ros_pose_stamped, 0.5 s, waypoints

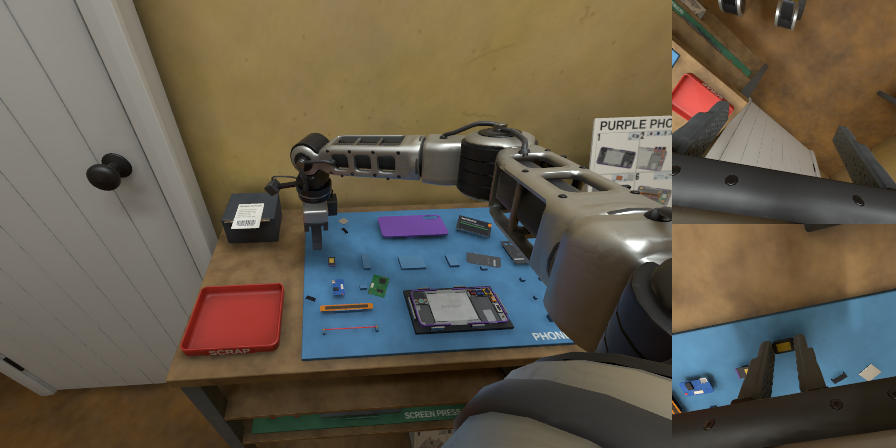R 524 -287 39, 0 0 -100, 87 -50 1, 22. L 300 150 305, 0 0 -100, 0 100 0, 110. Base. Head -35 39. Camera 110 -49 476, 63 -44 -64, -57 -82 0
right_pose: {position: {x: 0.5241, y: -0.2867, z: 0.0388}, orientation: {x: 0.866, y: 0.501, z: 0.001, w: 0.003}}
right_gripper: {position: 0.0221}
left_pose: {position: {x: 0.3002, y: 0.1500, z: 0.3053}, orientation: {x: 0.000, y: -1.000, z: 0.000, w: 0.000}}
left_gripper: {position: 0.1100}
base: {forward: 0.0000, left: 0.0000, turn_left: 0.000}
head: {pan: -0.611, tilt: 0.689}

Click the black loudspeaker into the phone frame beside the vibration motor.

right_pose: {position: {x: 0.4306, y: -0.3204, z: 0.0624}, orientation: {x: 0.976, y: 0.219, z: 0.001, w: 0.002}}
right_gripper: {position: 0.0183}
left_pose: {position: {x: 0.3002, y: 0.1497, z: 0.3053}, orientation: {x: 0.000, y: -1.000, z: 0.000, w: 0.000}}
head: {pan: -0.609, tilt: 0.689}
